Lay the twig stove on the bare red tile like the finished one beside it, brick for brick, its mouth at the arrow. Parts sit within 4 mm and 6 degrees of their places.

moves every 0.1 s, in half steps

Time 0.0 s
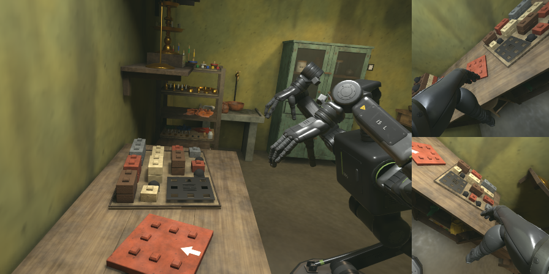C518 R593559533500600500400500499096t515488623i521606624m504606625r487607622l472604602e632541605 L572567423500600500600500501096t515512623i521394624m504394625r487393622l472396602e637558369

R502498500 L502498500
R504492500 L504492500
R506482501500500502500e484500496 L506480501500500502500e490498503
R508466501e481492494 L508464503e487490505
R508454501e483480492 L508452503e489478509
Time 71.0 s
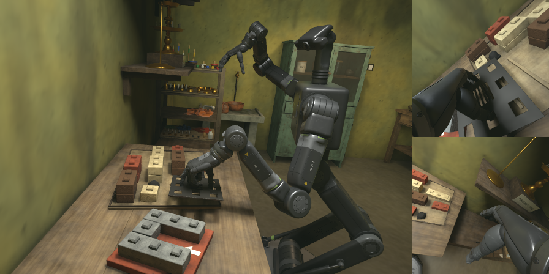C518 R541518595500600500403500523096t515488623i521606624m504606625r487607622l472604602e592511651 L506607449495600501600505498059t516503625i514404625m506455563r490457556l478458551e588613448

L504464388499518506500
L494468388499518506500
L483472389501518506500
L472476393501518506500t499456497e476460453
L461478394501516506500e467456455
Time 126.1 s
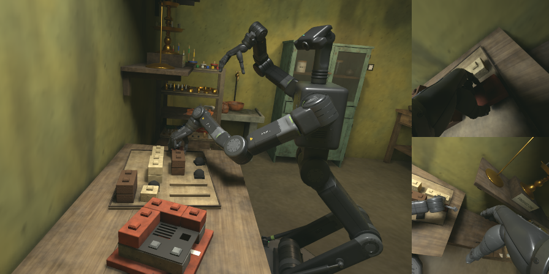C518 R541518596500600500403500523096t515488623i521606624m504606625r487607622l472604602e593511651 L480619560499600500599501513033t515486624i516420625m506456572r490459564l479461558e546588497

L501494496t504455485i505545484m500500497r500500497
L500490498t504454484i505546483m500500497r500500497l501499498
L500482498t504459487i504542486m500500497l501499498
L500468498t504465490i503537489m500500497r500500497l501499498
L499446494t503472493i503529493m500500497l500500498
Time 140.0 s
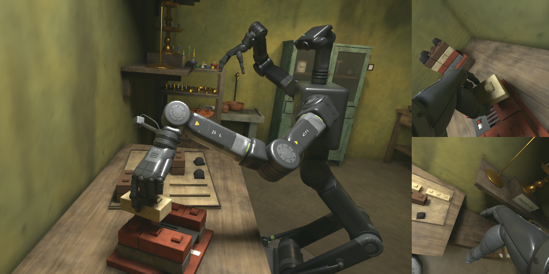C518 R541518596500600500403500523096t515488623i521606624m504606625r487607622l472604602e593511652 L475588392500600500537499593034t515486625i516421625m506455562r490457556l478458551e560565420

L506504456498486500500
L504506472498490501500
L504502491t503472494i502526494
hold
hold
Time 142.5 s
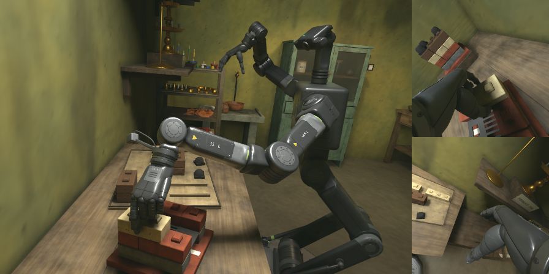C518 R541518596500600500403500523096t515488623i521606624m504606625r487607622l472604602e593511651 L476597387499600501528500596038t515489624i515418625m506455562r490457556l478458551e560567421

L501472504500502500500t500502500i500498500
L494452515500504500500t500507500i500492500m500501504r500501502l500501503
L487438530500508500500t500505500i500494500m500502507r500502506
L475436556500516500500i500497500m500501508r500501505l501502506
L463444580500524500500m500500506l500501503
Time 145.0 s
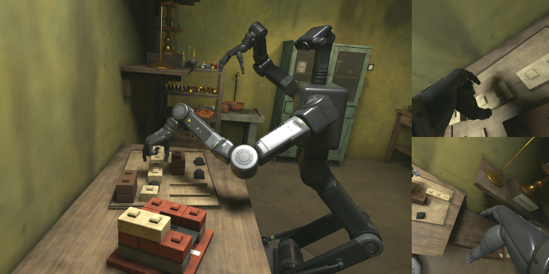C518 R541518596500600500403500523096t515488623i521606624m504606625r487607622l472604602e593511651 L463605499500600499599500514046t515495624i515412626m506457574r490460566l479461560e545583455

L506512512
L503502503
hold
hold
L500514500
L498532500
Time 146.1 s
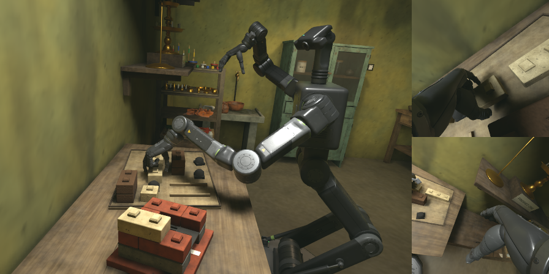C518 R541518596500600500403500523096t515488623i521606624m504606625r487607622l472604602e593511651 L463618500501600500599499513046t515495624i515412626m506457574r490460566l479461560e548587456

L502506500
L500500500
hold
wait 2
Lt500495500i500505500
L502498500t500490500i500510500
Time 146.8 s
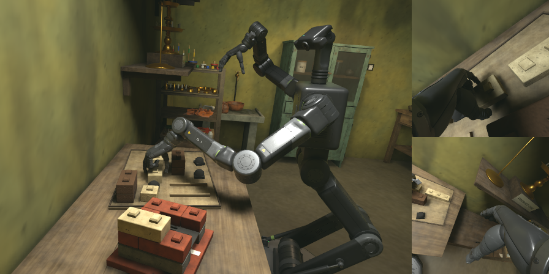C518 R541518596500600500403500523096t515488623i521606624m504606625r487607622l472604602e593511651 L463618501500600500599500513044t515494625i515413626m506457574r490460566l479461560e548588456

L502500500t500489500i500511500
Lt500490499i500510499m500500499r500500499l500500499
Lt502475495i503525495m500500497r500500497l501500498
L502498499t503459488i505540487l501500497
L502496499t504455485i506544484m500500497r500500497
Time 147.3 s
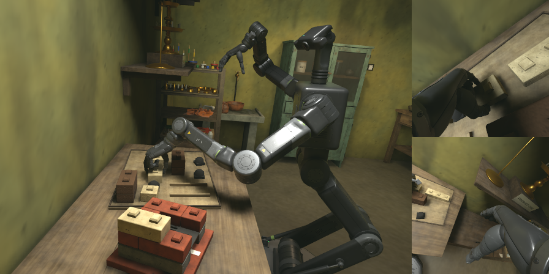C518 R541518596500600500403500523096t515488623i521606624m504606625r487607622l472604602e593511651 L463619501500600500599500513032t515486624i515421625m506457571r490460564l479461558e548588456

L502492499t504454484i506545483m500500497r500500497l501500497
L500482498t503459487i506541486m500500497r500500497
L501468496500502502500t503466491i506535490m500500497r500500497l500499498
L503448486t502474494i501528493m500500497r500499497l500500498
L507432469500504502500t505479496i496523495m500500497l500500498
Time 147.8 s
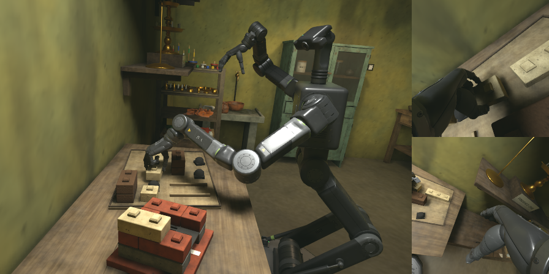C518 R541518596500600500403500523096t515488623i521606624m504606625r487607622l472604602e593511651 L463614499500600499599500512032t513485624i519420626m506457567r490460559l479460554e547586454

L510424447502508500500t504482497i498520496m500500497r500499498l500499498
L512424423502512500500t503485498i500516498
L516432407500514500500t501486498i501515498m500499498r499499498l500499499
L517440399500514500500t500481497i502518497l500499499
L518448395500514500500t501474495i503525495m500499499r500499499e530464423
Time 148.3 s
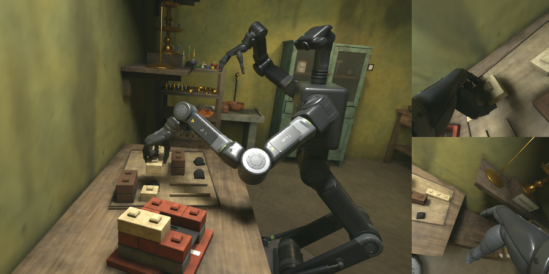C518 R541518596500600500403500523096t515488623i521606624m504606625r487607622l472604602e593511651 L466598480499600500600501503034t517487624i515420625m506456563r490459556l478459552e551580440

L517452391500516500500t501470493i503529493r500498499
L518456389500516500500t501470493i503530493
L520460390500516500500
L520464390500516500500t501471494i504529494
L520466390500516500500t501473494i504527494
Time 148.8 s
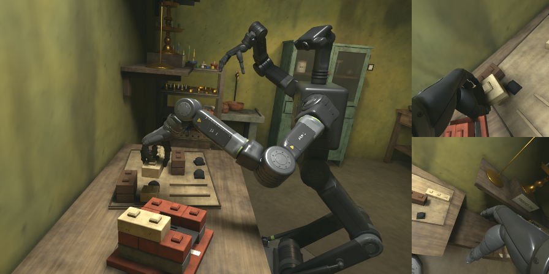C518 R541518596500600500403500523096t515488623i521606624m504606625r487607622l472604602e593511651 L470588452499600500599501489033t516486624i514421625m506455563r490457556l478459551e561571422

L518470387500516500500t500475495i504525495
L518474387500516500500t500477496i503523496
L520478390500516500500t500478496i502522496
L519482393500516500500t501479496i502521496
L517488408498514500500
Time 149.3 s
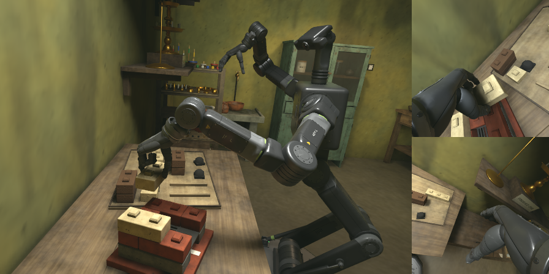C518 R541518596500600500403500523096t515488623i521606624m504606625r487607622l472604602e593511651 L474583423500600501597501475034t515486624i515420625m506455563r490457556l478459551e569563413

L513494425498510500500t501478496i503523496
L509502451500508500500t501475496i502525495
L507506471t501473495i502527494
L507504487
L505498497498500501500
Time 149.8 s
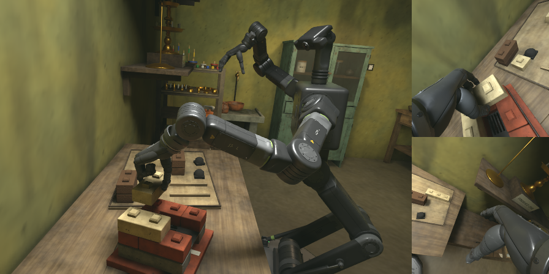C518 R541518596500600500403500523096t515488623i521606624m504606625r487607622l472604602e593512652 L476585411500600501595500469033t515486624i514421625m506455563r490457556l478459551e570561412

hold
hold
Lt501474495i503525495
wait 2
L503494503
L503494505
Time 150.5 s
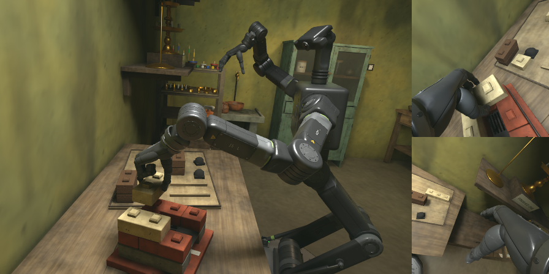C518 R541518596500600500403500523096t515488623i521606624m504606625r487607622l472604602e593511652 L476585411499600500595501469033t515486624i514421625m506455563r490457556l478459551e571561411

hold
hold
hold
L503504503500502500500
L503518505498504500500
L501532502498504500500
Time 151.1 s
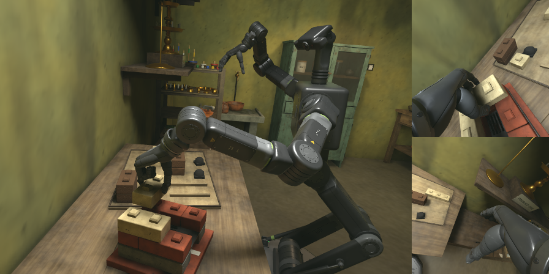C518 R541518596500600500403500523096t515488623i521606624m504606625r487607622l472604602e593511652 L476588412500600500594500467033t515486624i514421625m506455563r490457556l478459551e571562412

L500538500
L500534498
L502524500
L504514501
L504508501
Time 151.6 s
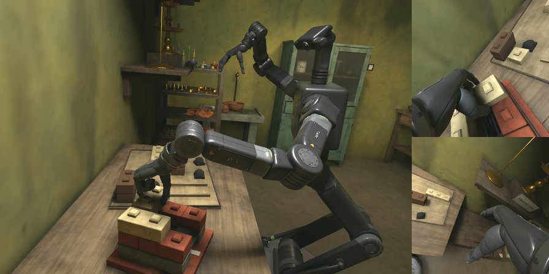C518 R541518596500600500403500523096t515488623i521606624m504606625r487607622l472604602e593511652 L476596411500600500594500467033t515486624i514421625m506455563r490457556l478459551e572565412

L502504500
L501500502
hold
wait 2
L502498500t500487499i502513499
L502496500t500501500i500501500
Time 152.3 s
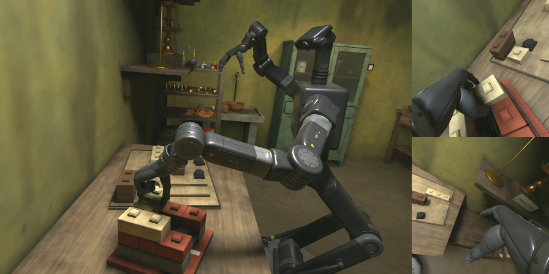C518 R541518596500600500403500523096t515488623i521606624m504606625r487607622l472604602e593511652 L476597411500600500594500467034t515486624i514420625m506455563r490457556l478459551e572566412

Li500499500
L503492503t500501500i499499500
L503484503t500501500i500498500
L501472502t500502500i500498500
L500454508500498500500t500505500i500495500m500501504r500502504l500500502
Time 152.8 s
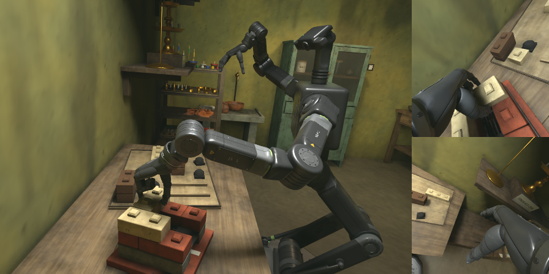C518 R541518596500600500403500523096t515488623i521606624m504606625r487607622l472604602e593511651 L476594411500600500594500467038t514489625i514417626m506455563r490457556l478459551e572565412

L497442520500496500500i501496500m500502507r500501504l500501503
L492444543500492500500t501502500i501498500m500502507r500502507l501502506
L488460567500486500500m500500506
L483484591500480500500m500499505r500500503l500500503
L480506604500478500500r500500502l500500502
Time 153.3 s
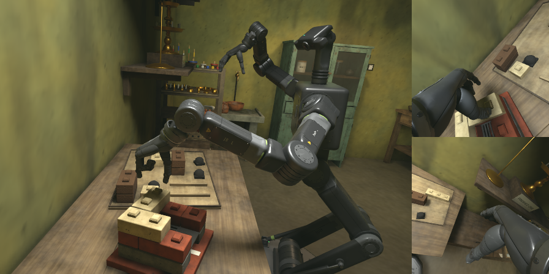C518 R541518596500600500403500523096t515488623i521606624m504606625r487607622l472604602e593511651 L473584423500600500597500476043t515493625i515414626m506457572r490459563l479461557e568564414

L478524610500478500500r500500502l500500502
L479538608500478500500
L480548604500478500500r500500501
L482550594502480500500
L486548577502484500500
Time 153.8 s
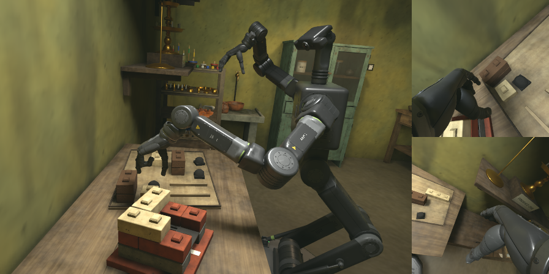C518 R541518596500600500403500523096t515488623i521606624m504606625r487607622l472604602e593511651 L467595450500600500600500495043t515493625i515414626m506456574r490459565l478461559e561573423

L490544559500488500500
L493536537500492500500
L497526520500494502500
L500514508
hold
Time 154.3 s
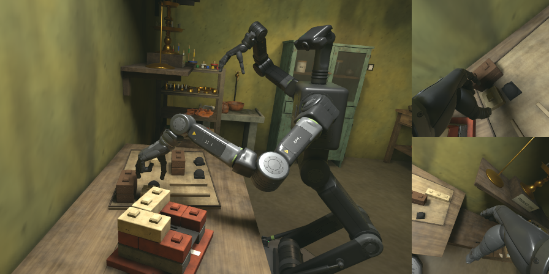C518 R541518596500600500403500523096t515488623i521606624m504606625r487607622l472604602e593511651 L465603458500600500600500502043t515493625i515414626m506456574r490459565l478461559e559578429

hold
hold
L501526502500496500500
L501552502500492498500
L501562502
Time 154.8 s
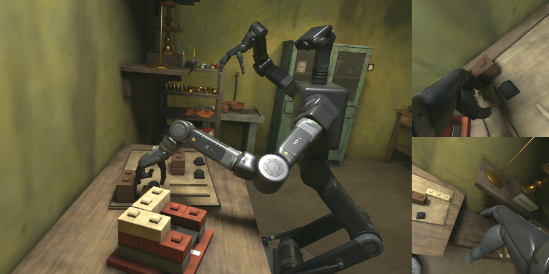C518 R541518596500600500403500523096t515488623i521606624m504606625r487607622l472604602e593511651 L465611459501600500600499505043t515493625i515414626m506456574r490459565l478461559e559580430

L502548500
L502536500
L502524500
L501512502
L501506502
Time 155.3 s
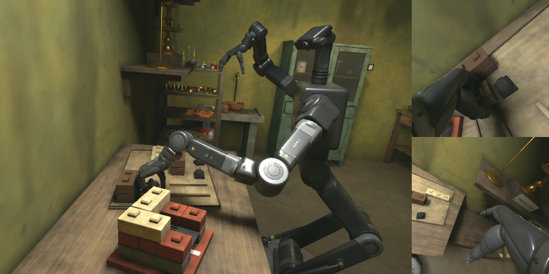C518 R541518596500600500403500523096t515488623i521606624m504606625r487607622l472604602e593511651 L465618459501600500600499505043t515493625i515414626m506456574r490459565l478461559e561583431

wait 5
L502496499
hold
hold
L502496500
hold
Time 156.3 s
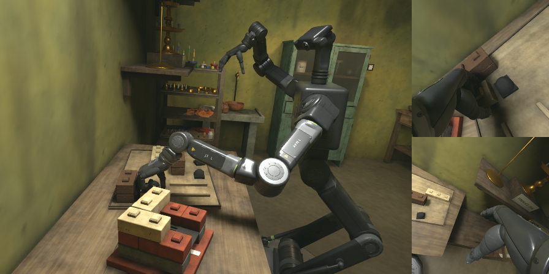C518 R541518596500600500403500523096t515488623i521606624m504606625r487607622l472604602e593511651 L465618459501600500600499505043t515493625i515414626m506456574r490459565l478461559e561584431

hold
Lt500495500i500505500
L502498500t500490500i500510500
L502500500t500490500i501510500m500500499
Lt501475496i502525496m500500497r500500498l501500498
Lt503459488i505540488r500500497
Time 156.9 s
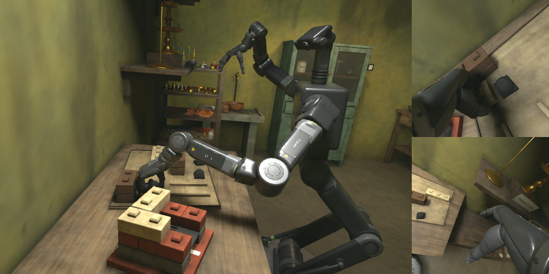C518 R541518596500600500403500523096t515488623i521606624m504606625r487607622l472604602e593511651 L465619459501600500600499505033t515486625i515420626m506456572r490459564l479461558e561584431

L501498502t504455485i505544484m500500497r500500497l501500497
L501496502t505454483i505546482m500500497r500500497
L501492502t505457485i501544484m500500497r500500497l501500498
L502486500t506462488i501540487m500500497r500500497l500500498
L502474500t505470492i502534491m500500497r500500497l500500498
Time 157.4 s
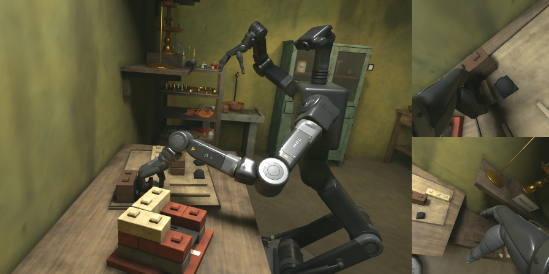C518 R541518596500600500403500523096t515488623i521606624m504606625r487607622l472604602e593511651 L465618459501600500600499505032t516484625i513419625m506456567r490460560l479461555e561583431

L502458500t504476495i502527494m500500497l500500498e494482490
L502444500t500482497i503520497m500500497r500499497l500499498
L502432500t499487498i502515498m500500497l500499498
L502424500t499490499i502512499m500499498
L501430502t499488499i502513499r499499499l500499499
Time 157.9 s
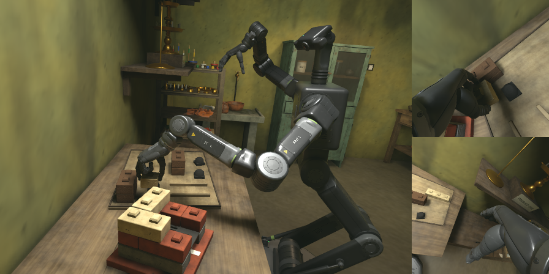C518 R541518596500600500403500523096t515488623i521606624m504606625r487607622l472604602e593511651 L465603459501600500600499505034t516486625i515420625m507456563r490459557l478459552e558578429

L501440502t500481497i502520497r499498500
L502456500t501471494i503528494
L502470500t502466492i504532492r500499500
L503484503i504532492
Lt502468492i504531492r500500499
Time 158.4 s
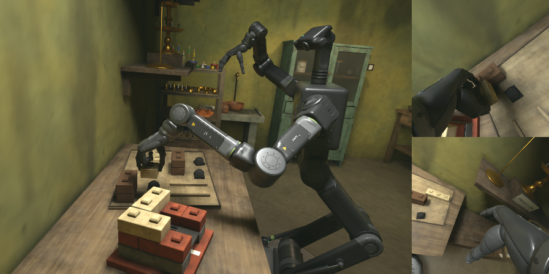C518 R541518596500600500403500523096t515488623i521606624m504606625r487607622l472604602e593511651 L465595459501600500600499505033t516486625i515420625m506455563r490457557l478459551e556575429

Lt502470493i504530493
Lt501472494i503528494
L502496500t501474494i503527494
Lt501475495i502525495 B501496500
Lt501476495i503524495 B503484500
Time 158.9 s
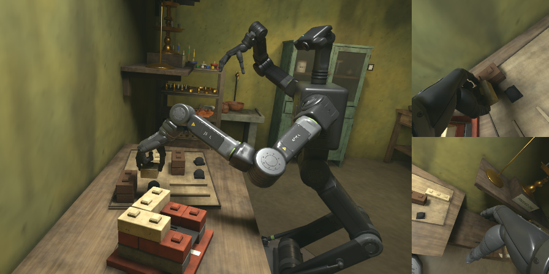C518 R541518596500600500403500523096t515488623i521606624m504606625r487607622l472604602e593511652 L465596459501600500600499505033t516486625i515420625m506455563r490457556l478459551e556575430

Lt501477496 B506469500
Li503523496 B508461500
Li502523496 B507464500
B505477500
Lt501475495i502525495
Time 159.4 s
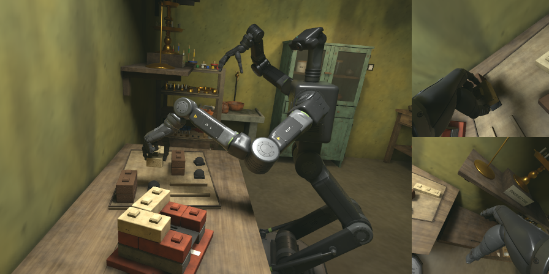C518 R542519617500600499403500524096t515488623i521606624m504606625r487607622l472604602e594512669 L466594479501600499600499505033t516486625i515420625m506455563r490457556l478459551e556575447

hold
hold
hold
hold
hold
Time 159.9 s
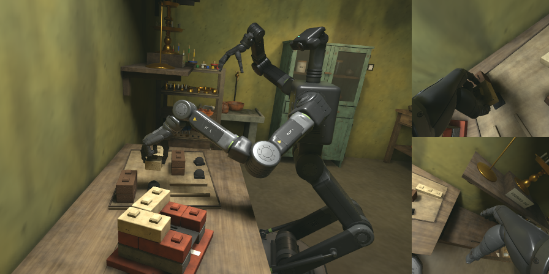C518 R541518613500600500403500523096t515488623i521606624m504606625r487607622l472604602e593512668 L466595475501600500600499505033t515486625i515420625m506455563r490457556l478459551e557575446

hold
hold
hold
hold
hold
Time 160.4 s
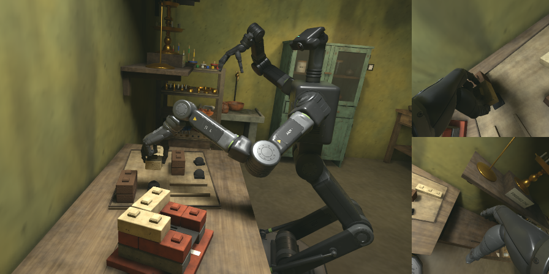C518 R541518613500600500403500523096t515488623i521606624m504606625r487607622l472604602e593511668 L466596475501600500600499505033t515486625i515420625m506455563r490457556l478459551e557575446

L504482501
L509470498500496500500
L524458487500488500500
L541456475500480500500
L559456460500472500500t502474495
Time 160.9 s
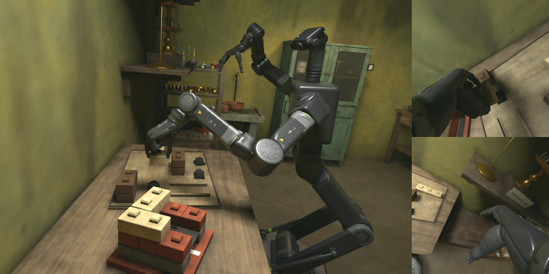C518 R541518613500600500403500523096t515488623i521606624m504606625r487607622l472604602e593511668 L471588472501600500599499515033t515486625i515420625m506455563r490457556l478459551e558573444

L567464452500466500500
L567468444500462500500
L563474441498460500500
L556480437498458500500
L550484434500458500500
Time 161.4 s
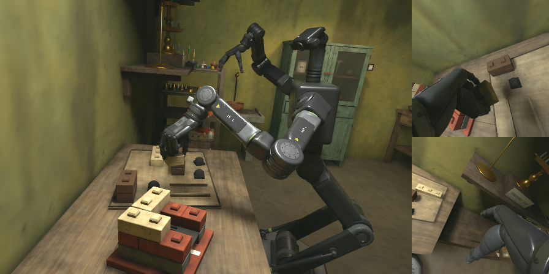C518 R541518613500600500403500523096t515488623i521606624m504606625r487607622l472604602e593511668 L486582457500600500588500548033t515486625i515420625m506455563r490457556l478459551e568569433

L543486430500458500500
L537486429500460500500
L530488425499460498500
L524492423499460498500
L518496422498460500500
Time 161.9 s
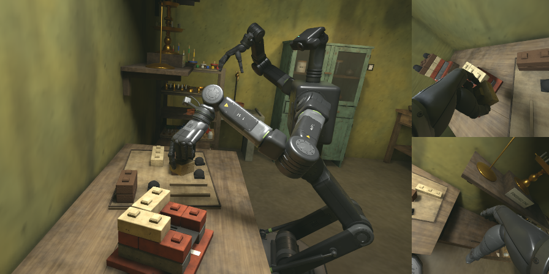C518 R541518613500600500403500523096t515488623i521606624m504606625r487607622l472604602e593511668 L494581438500600500566500575033t515486625i515420625m506455563r490457556l478459551e576564427

L511496418500460500500e513484489
L505500417500460500500e506486493
L499502418498462500500
L496506427498466500500
L493508441498474500500
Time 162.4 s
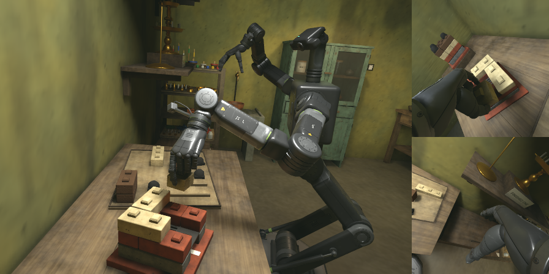C518 R541518613500600500403500523096t515488623i521606624m504606625r487607622l472604602e593511668 L494582417500600501538499592033t515486625i515420625m506455563r490457556l478459551e576562426

L495512460498482501500
L496512474498488501500
L498506489
L500498498500498500500
hold
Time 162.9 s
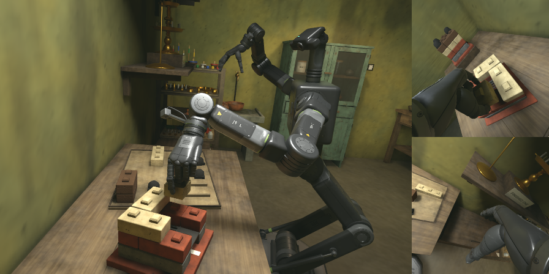C518 R541518613500600500403500523096t515488623i521606624m504606625r487607622l472604602e593512668 L493585412500600500531500595033t515486625i515420625m506455563r490457556l478459551e575563427

hold
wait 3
L501496504
hold
hold
Lt503474495
